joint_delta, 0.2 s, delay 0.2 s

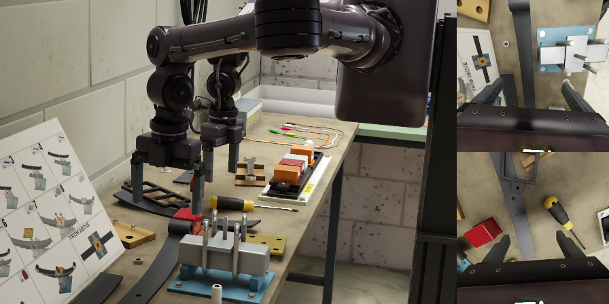R joints 97 17 -112 106 -70 1 18, 397 -30 116, 0 -1 -100, -35 -94 1, 86. L joints 122 74 -132 117 -76 2 -148, 395 354 164, 1 0 -100, -99 14 -1, 110. Torso joints 823. Base. Camera -37 1607 609, 24 -94 -25, -96 -26 5

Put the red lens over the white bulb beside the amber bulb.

R485325506318508547368500 L501500501501499501501500 B500500500
